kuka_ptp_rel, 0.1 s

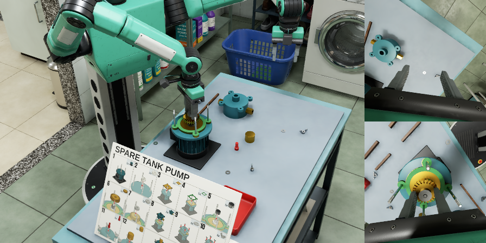R joints 132 3 -133 99 -44 55 161, 528 17 191, -1 0 -100, -99 12 1, 37. L joints 118 70 -106 102 101 -98 -13, 536 450 261, 0 0 -100, 70 71 0, 68. Torso joints 630. Base. Camera 1564 -675 1123, -67 42 -61, 56 83 -4

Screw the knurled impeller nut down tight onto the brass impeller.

R: PTP_REL {A1 -1.67, A2 1.38, A3 2.06, A4 0.03, A5 -2.62, A6 1.43, A7 -10.22}
